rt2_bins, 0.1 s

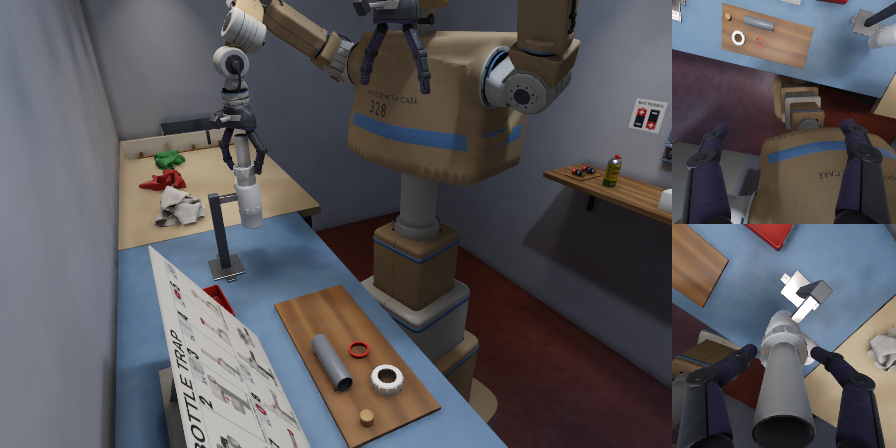R 402 -217 260, 0 0 -100, 37 -93 1, 62, tips 0 -39 146, 0 39 147. L 255 127 471, 0 0 -100, 0 -100 0, 126, tips 0 75 146, 0 -74 147. Base. Camera 839 672 592, -56 -69 -46, -77 64 -3

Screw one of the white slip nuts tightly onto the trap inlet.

0 128 128 128 128 128 139 157 128 128 128 128 125 128 128 128 128 128 128 128 0 128 128 128 128 128 128 128 128 128
